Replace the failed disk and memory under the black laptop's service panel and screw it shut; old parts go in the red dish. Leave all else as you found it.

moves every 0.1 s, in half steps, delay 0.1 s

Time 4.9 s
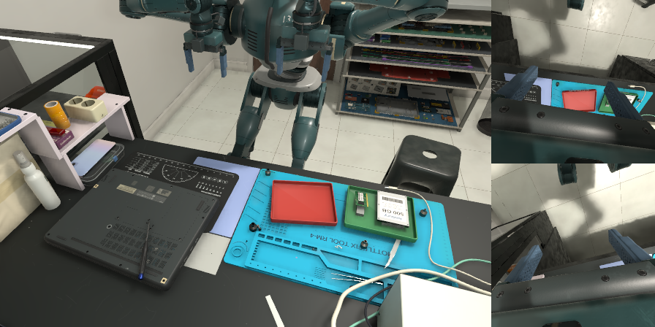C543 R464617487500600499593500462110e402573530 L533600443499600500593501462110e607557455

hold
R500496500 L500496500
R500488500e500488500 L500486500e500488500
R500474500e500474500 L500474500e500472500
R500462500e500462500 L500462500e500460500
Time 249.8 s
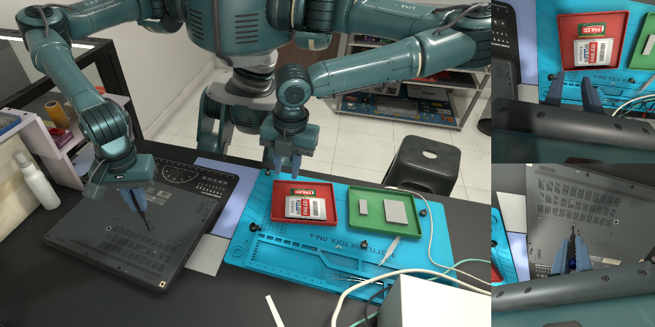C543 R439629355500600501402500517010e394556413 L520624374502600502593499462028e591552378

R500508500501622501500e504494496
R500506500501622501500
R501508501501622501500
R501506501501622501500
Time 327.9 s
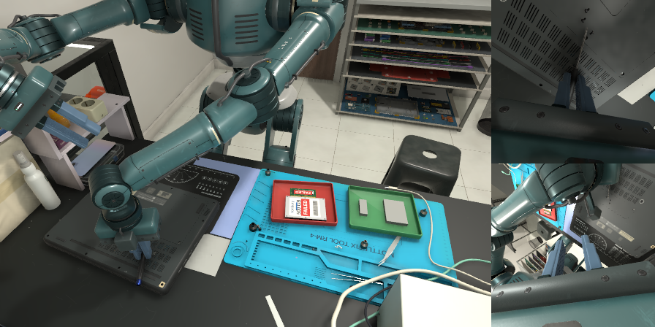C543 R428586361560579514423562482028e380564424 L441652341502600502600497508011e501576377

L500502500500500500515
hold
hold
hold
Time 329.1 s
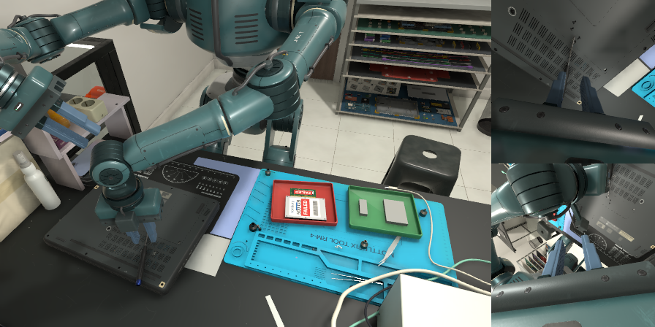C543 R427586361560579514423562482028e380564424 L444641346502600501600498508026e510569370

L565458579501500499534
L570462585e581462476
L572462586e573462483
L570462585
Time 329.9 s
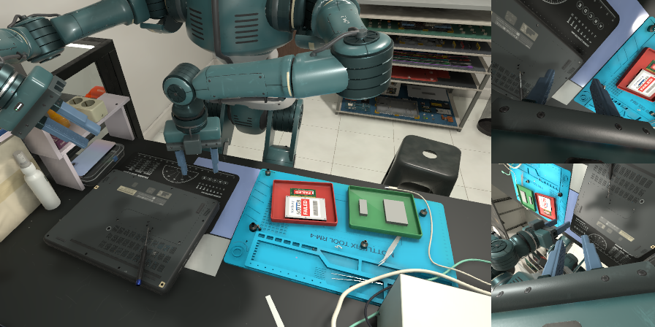C543 R428586361560579514423562482028e380564424 L474622382502600501600498508060e545554362

L562468576
L548474559
L532482539e515484502
L514492519
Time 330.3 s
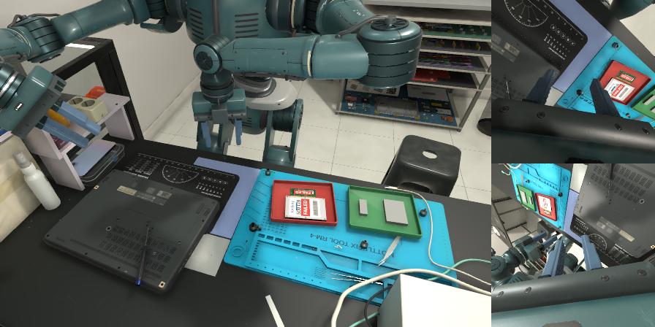C543 R428586361560579514423562482028e380564424 L484617394502600501600498508060e551551362

L504498507
hold
L500500500
hold
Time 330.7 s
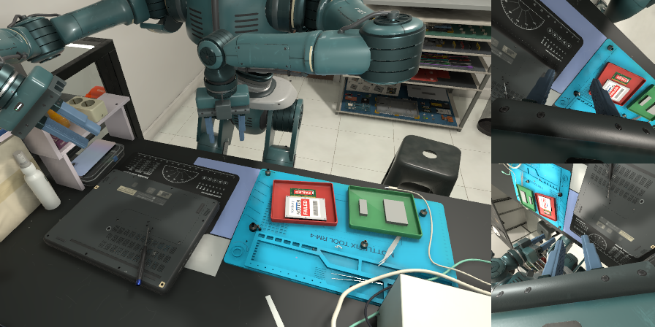C543 R428586361560579514423562482028e380564424 L485616396502600502600498508060e551549362

hold
hold
hold
hold
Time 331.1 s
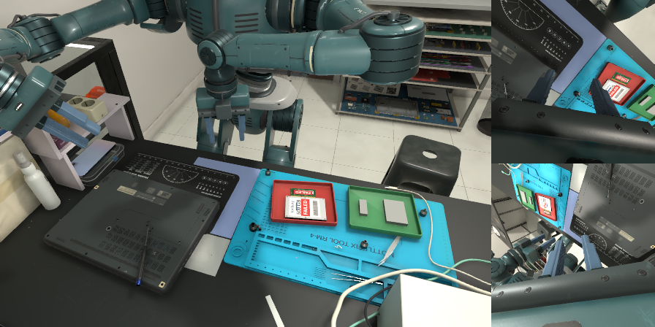C543 R428586361560579514423562482028e380564424 L486616396502600502600498508060e551550362

hold
hold
hold
hold
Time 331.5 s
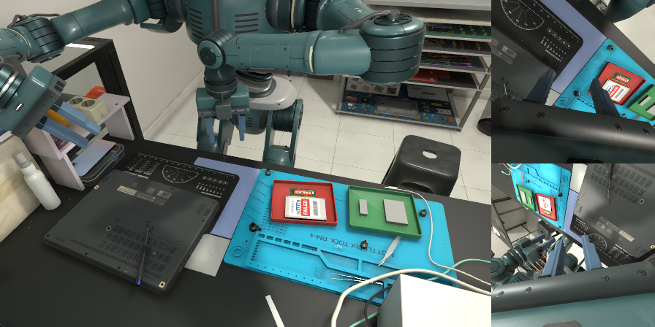C543 R428586361560579514423562482028e380564424 L486616396502600502600498508060e551550362

done
